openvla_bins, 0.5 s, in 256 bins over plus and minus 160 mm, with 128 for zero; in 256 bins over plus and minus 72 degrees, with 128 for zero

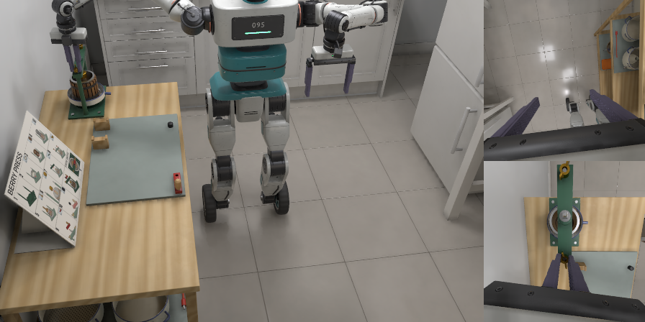R -662 -372 2105, -2 76 65, 100 1 2, 18. L 296 -246 1837, -1 75 66, -99 10 -13, 128. Base. Camera 1354, 1 -75 -66

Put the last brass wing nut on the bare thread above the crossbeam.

128 128 128 127 168 163 102 128 128 128 128 128 128 255 128 128 128
